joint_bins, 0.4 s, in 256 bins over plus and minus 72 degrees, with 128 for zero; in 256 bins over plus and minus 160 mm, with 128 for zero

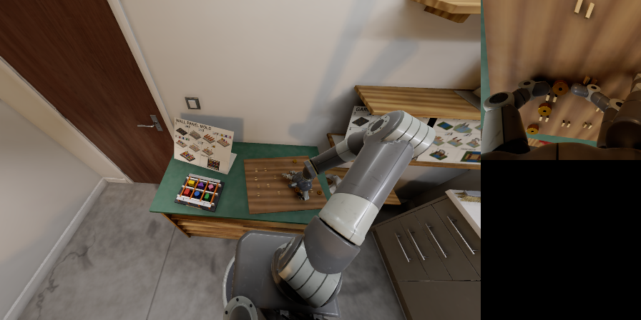R joints 37 54 20 115 -58 20 -5, 504 -143 874, 4 3 -100, 90 43 5, 36, tips 0 -31 158, 30 125 156, 0 28 160, -30 125 157. Torso joints 930. Base. Camera 14 163 1792, 60 6 -79, 9 -100 0

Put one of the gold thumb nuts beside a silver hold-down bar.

128 128 128 128 128 128 128 42 128 132 128 128 128 128 128 123 128 128 128 128 128 128 128 128
